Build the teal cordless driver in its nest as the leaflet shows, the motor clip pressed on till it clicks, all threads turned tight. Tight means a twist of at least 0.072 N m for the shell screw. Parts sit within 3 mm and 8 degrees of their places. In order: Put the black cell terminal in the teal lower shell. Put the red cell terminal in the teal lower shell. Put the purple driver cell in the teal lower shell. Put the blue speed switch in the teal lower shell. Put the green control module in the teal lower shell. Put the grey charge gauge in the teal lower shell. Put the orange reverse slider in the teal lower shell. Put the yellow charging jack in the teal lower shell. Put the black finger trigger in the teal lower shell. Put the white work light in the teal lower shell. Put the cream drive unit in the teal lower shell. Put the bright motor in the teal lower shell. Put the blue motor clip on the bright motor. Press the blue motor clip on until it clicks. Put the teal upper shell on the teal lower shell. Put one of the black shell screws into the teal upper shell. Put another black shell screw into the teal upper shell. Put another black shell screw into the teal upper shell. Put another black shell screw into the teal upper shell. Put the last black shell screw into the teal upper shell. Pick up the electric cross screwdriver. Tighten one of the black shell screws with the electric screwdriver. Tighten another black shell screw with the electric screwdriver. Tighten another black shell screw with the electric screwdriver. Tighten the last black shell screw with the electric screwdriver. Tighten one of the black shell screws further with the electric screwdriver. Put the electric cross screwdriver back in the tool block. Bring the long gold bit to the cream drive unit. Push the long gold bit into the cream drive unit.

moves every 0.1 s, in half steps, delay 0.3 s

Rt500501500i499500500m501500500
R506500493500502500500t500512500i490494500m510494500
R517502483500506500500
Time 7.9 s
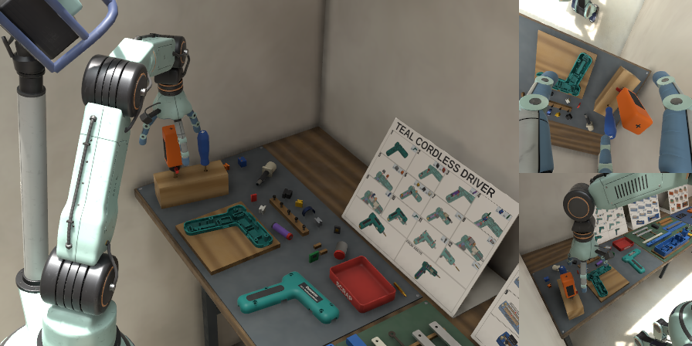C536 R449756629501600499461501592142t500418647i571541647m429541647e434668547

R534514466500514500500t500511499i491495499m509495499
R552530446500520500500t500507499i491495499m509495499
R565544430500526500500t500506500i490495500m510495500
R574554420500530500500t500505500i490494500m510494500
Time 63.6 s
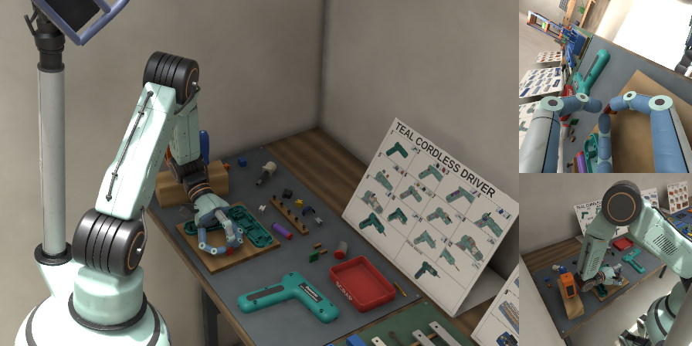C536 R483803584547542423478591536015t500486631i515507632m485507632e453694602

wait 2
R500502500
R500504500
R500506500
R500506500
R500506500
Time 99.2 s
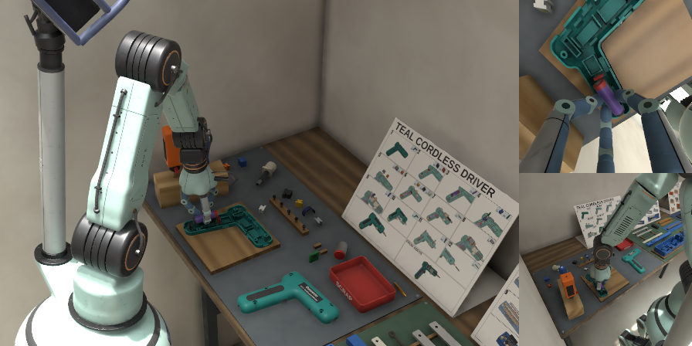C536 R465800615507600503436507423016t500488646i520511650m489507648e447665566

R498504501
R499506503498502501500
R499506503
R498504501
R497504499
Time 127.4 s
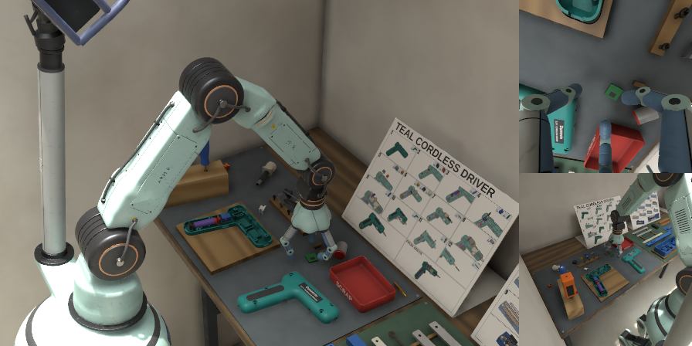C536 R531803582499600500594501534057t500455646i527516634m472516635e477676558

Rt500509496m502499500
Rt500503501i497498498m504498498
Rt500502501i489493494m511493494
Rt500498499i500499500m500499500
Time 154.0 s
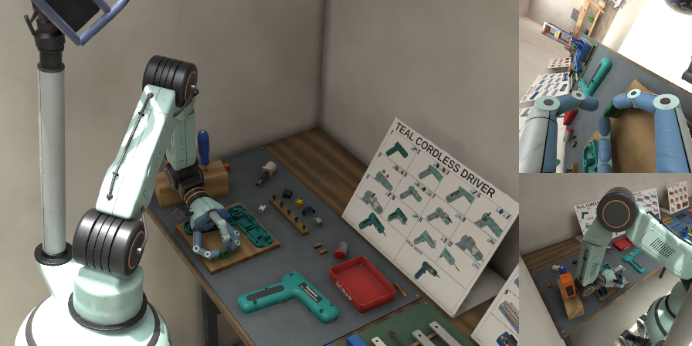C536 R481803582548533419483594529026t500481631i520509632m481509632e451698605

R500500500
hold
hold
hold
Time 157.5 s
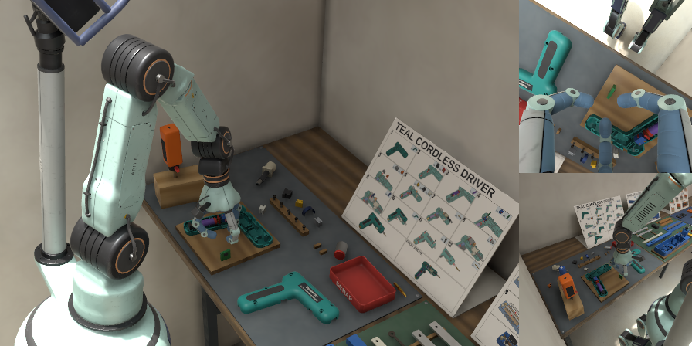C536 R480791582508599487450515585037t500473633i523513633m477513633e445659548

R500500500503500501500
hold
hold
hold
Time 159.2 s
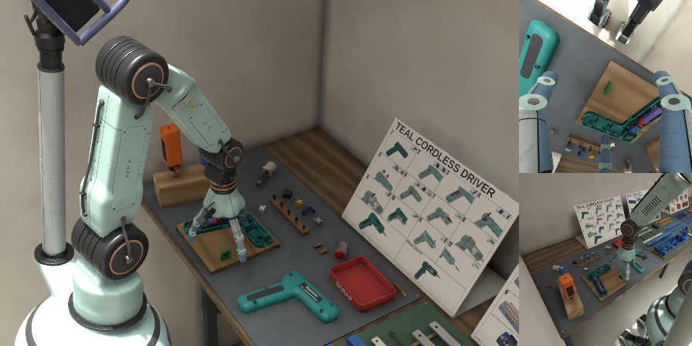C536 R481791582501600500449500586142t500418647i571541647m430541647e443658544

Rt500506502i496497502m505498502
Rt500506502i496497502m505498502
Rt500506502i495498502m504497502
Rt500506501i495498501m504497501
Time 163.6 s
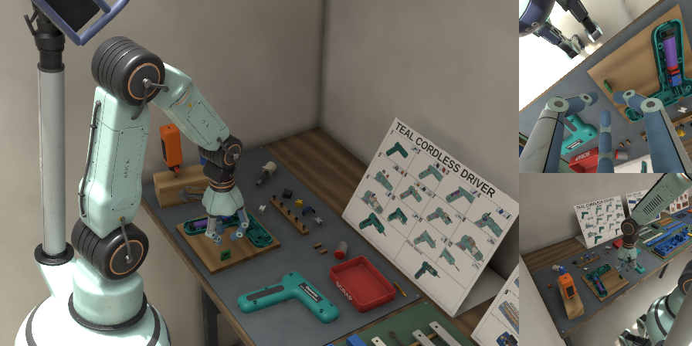C536 R480789581500600500562500579026t500479647i518511647m482511646e442658543

R499504498500576500500
R499504498501576502500
R497504499501576502500
R497504499500576500500
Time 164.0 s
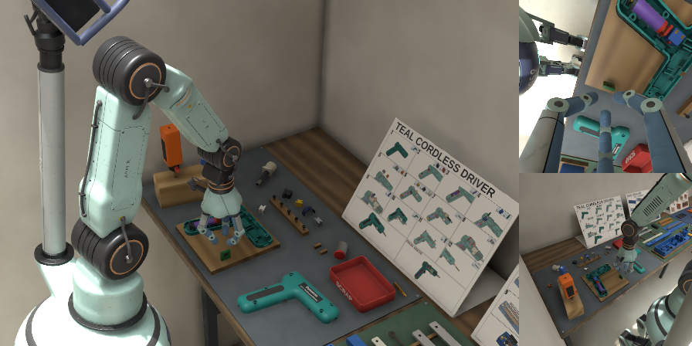C536 R479790581500600499595500532026t500479647i518511647m482511646e442658543

R497504499500576500500
R497504499500576500500
R497506499500574500500
R497506499500566500500
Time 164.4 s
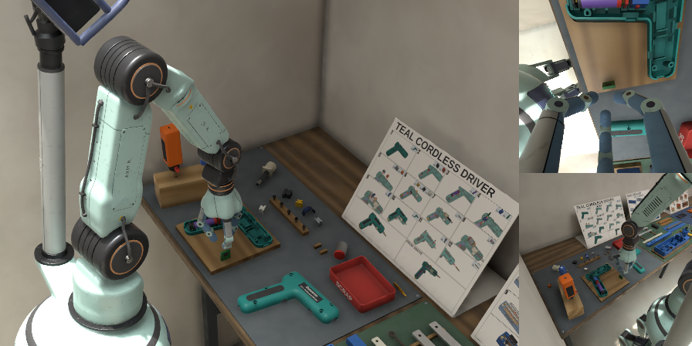C536 R479791580500600500597500475026t500479647i518511647m482511646e443658544

R499506498500556500500
R499508498500540500500
R500512500500526500500
R500510500500514500500
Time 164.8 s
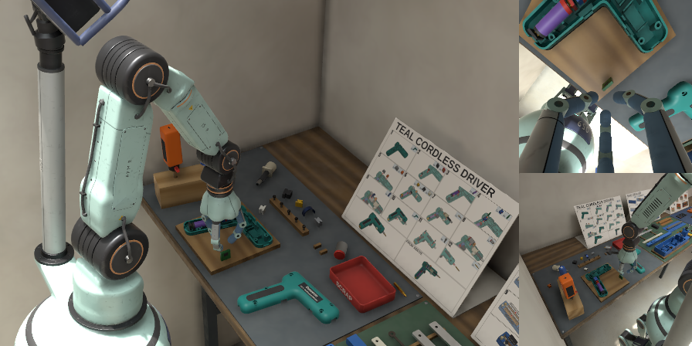C536 R478792580500600500569500428026t500479647i518511647m482511646e443658544

R500504500500506500500
hold
hold
R503504501
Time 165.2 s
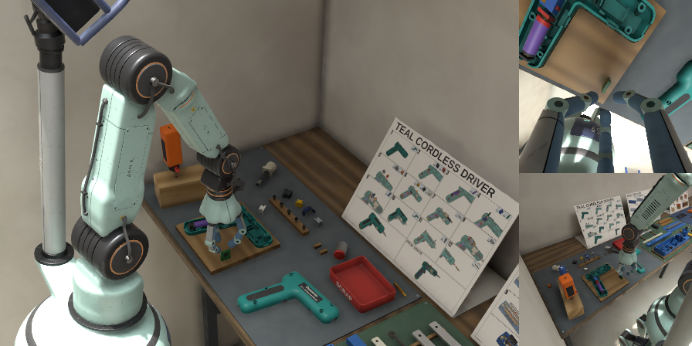C536 R478794580500600500552500414026t500479647i518511647m482511646e445659546

R504510505
R507520508502498499500
R510528509
R507530506
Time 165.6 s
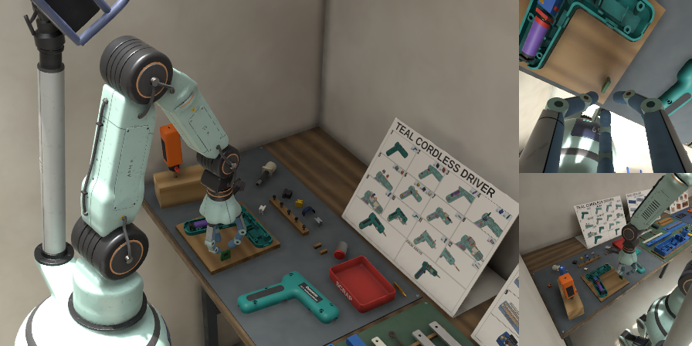C536 R478795580500600500551500414026t500479647i518511647m482511646e445659546

R503526503
R501520502
R500512500
R500506500
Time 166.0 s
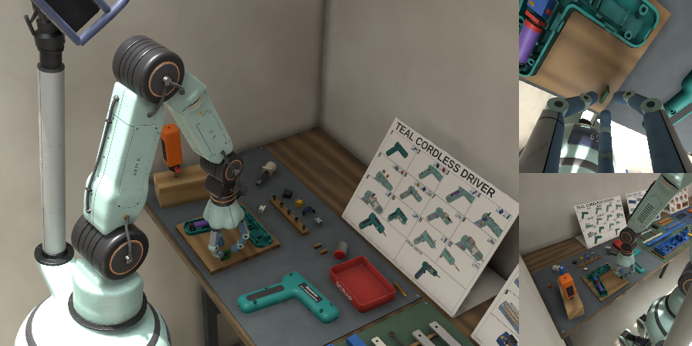C536 R480800582500600500552500414026t500479647i518511647m482511646e450661551

hold
hold
hold
Rt500509500i492495500m508495500
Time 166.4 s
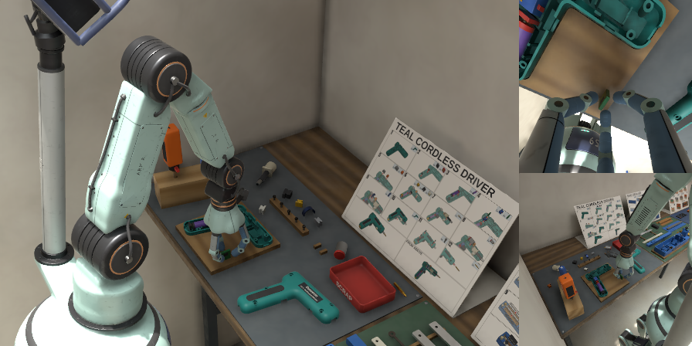C536 R480803582500600500552500414026t500479647i518511647m482511646e453662553

hold
Rm507496500
hold
Rt500503499i497498499m503498499
Rt500504498i496498498m504498499
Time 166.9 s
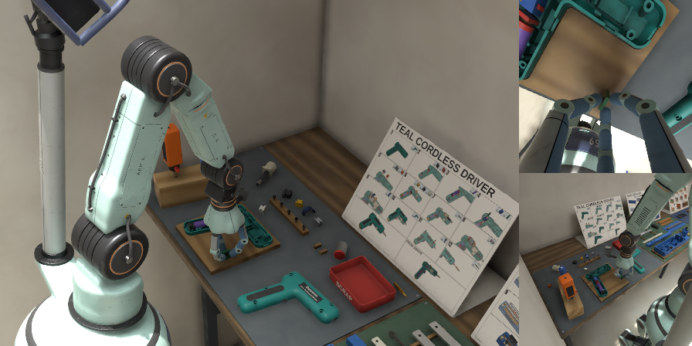C536 R480803582500600501552501414012t500486647i513507647m488507647e453662553

Rt500505498i495497498m504497499
Rt500506498i496496498m504496499
Rt500507497
Ri498495498m502495498
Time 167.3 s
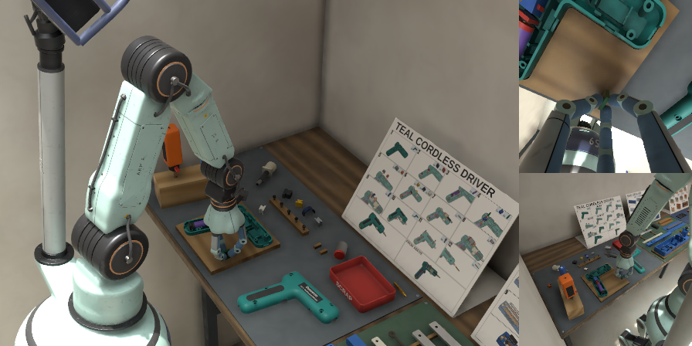C536 R480803582500600501552501414008t500487647i510507647m490507647e453662553

hold
hold
R501484502500494500500
R500470506500486500500
R501468515500468500500
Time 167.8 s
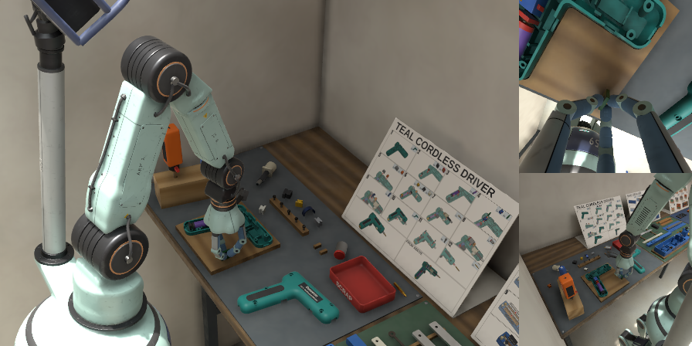C536 R480803582500600501552501414006t500488647i509506646m491506647e453662553

R503472525500448500500
R507482534500434500500
R505492536500426500500
R505498536500422500500
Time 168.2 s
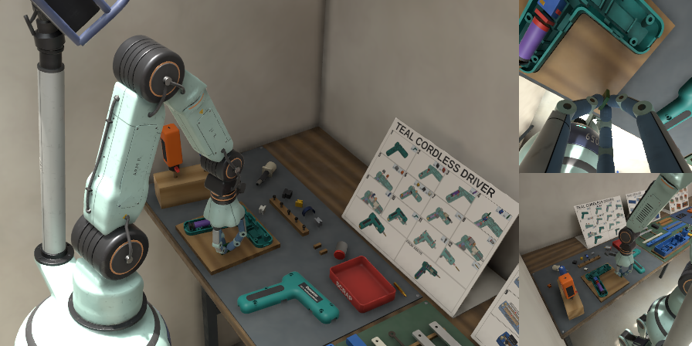C536 R480798583500600500562500422006t500488647i509506646m491506647e449661550

R506500538502422499500
R505500536502422499500
R505500536500424500500
R505500536499424498500
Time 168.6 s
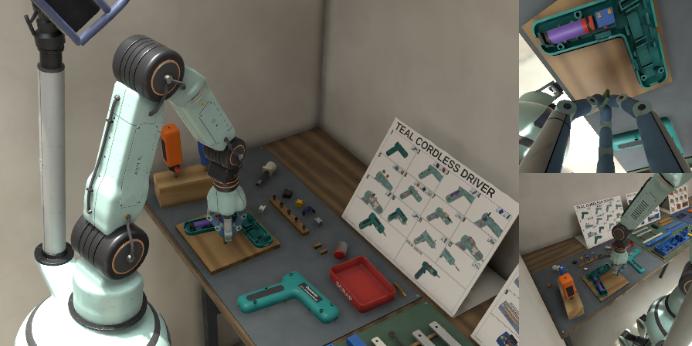C536 R481796591500600500594500465006t500488647i509506646m491506647e450661552

R505500536502424499500
R506500538502422499500
R505500536500422500500
R505500536500422500500
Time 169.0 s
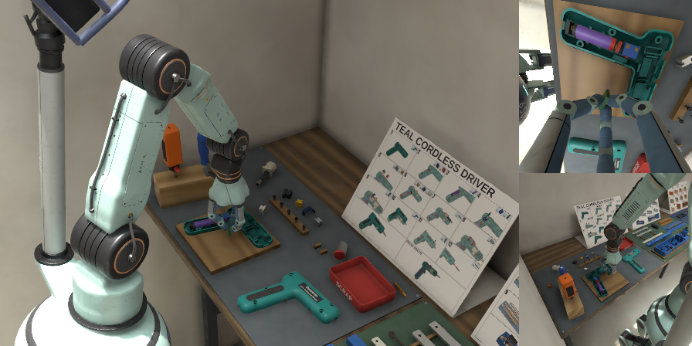C536 R483796599500600500598500522006t500488647i509506646m491506647e452663557

R505500536502424499500
R505500536502424499500
R505500536499422498500
R505500536499422498500
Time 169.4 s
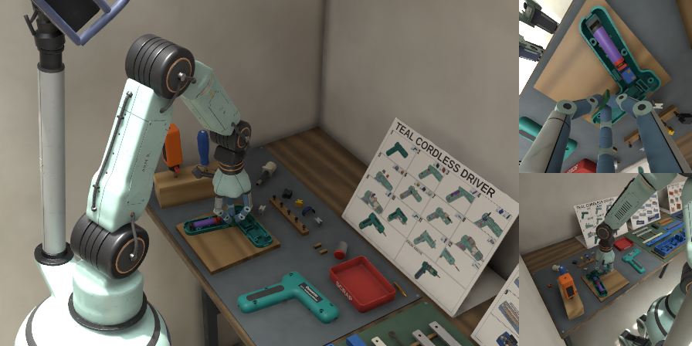C536 R484796607499600500568500573006t500488647i509506646m491506647e454665561

R505500536502424499500
R505500536502424499500
R505502536500426500500
R503508531500434500500
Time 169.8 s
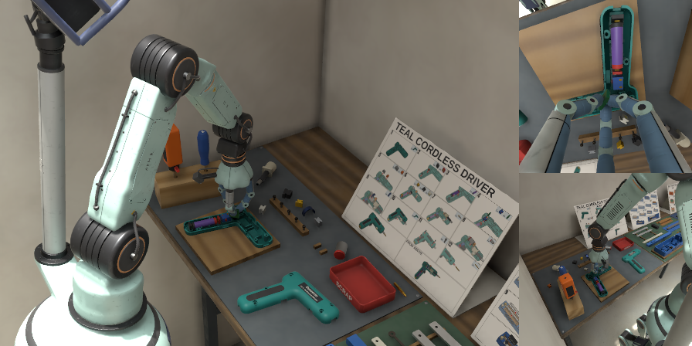C536 R485796615500600500517500599006t500488647i509506646m491506647e455668566

R503514525500448500500
R502520516500466500500
R501522508502482499500
R501514502502492499500
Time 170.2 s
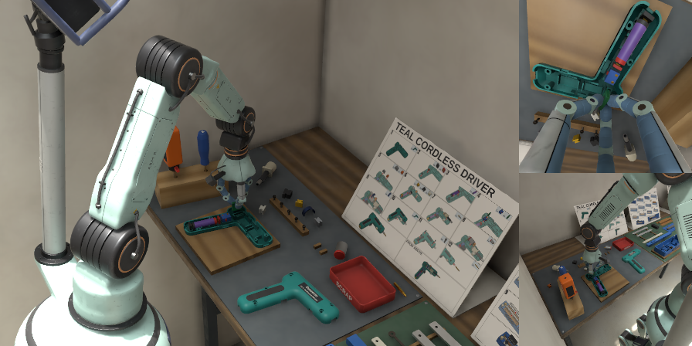C536 R486797623499600500463500593006t500488647i509506646m491506647e457670570

R500504500
hold
hold
R501500502
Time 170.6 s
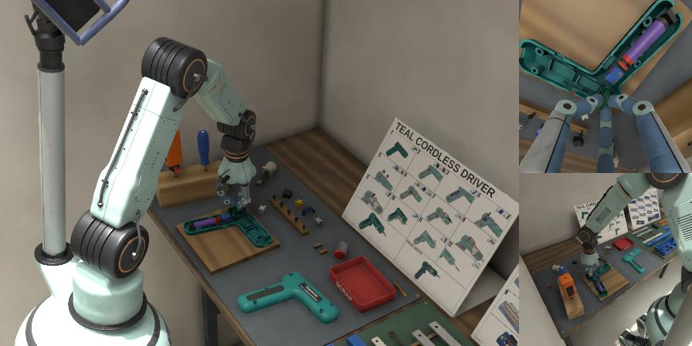C536 R487801625499600500447499585006t500488647i509506646m491506647e459673574

R501502502
R501504502
R503504501499502498500
R503504501
hold
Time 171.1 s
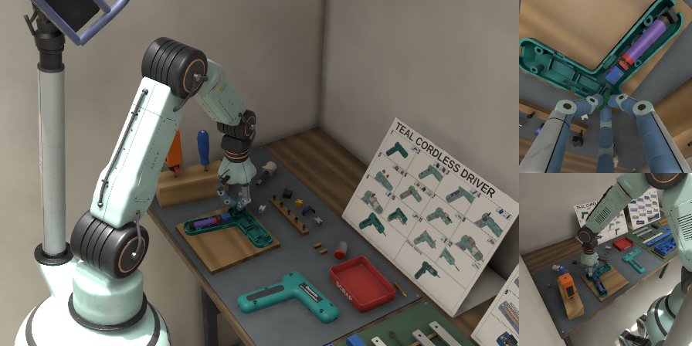C536 R487801625499600500447499585006t500488647i509506646m491506647e459673574

R500502500
R500504500
hold
R500502500
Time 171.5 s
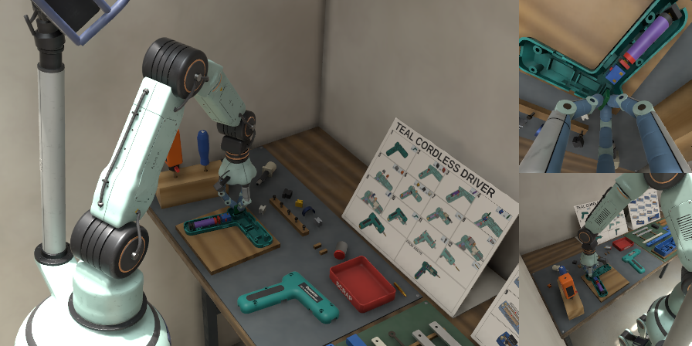C536 R487802626500600500448500586006t500488647i509506646m491506647e459674574

R500502500
R500504500
hold
R500502500
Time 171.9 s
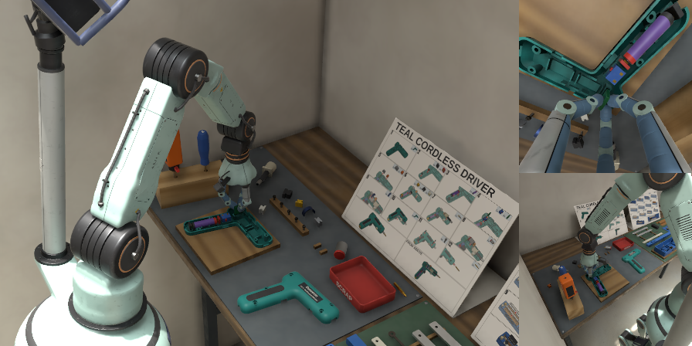C536 R487802626500600500448500586006t500488647i509506646m491506647e459674575

R500504500
R500504500
R500504500
R500504500
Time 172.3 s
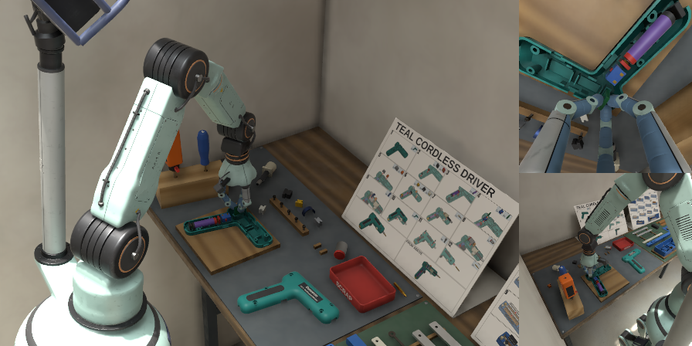C536 R487803626500600500448500586006t500488647i509506646m491506647e459674575

R500504500
hold
hold
hold
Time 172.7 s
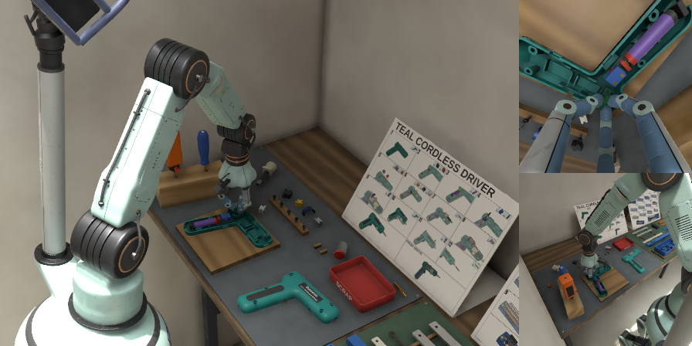C536 R487804626500600500448500586006t500488647i509506646m491506647e460675576

Rt500490500i508505500m492505500
Rt500489498i508504499
Rt500491497i508504499m492504499
Rt500497500i504502500m496502500
Rt500502501i500500501m500499500
